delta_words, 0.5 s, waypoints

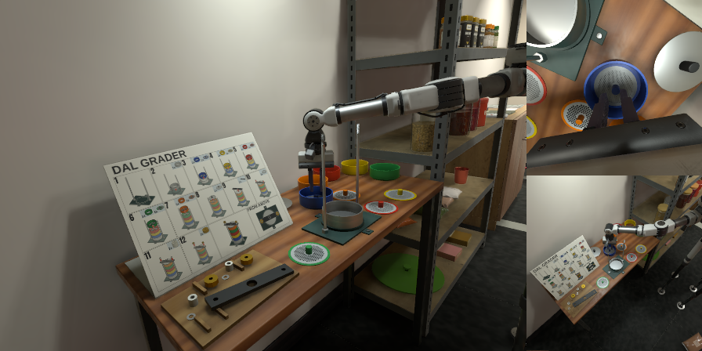R 148 349 925, -1 100 -2, -99 -1 13, 22. Base. Camera 407, -3 30 95, 100 9 0

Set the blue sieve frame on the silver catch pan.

R right 49 down 12 near 7 tipright 1
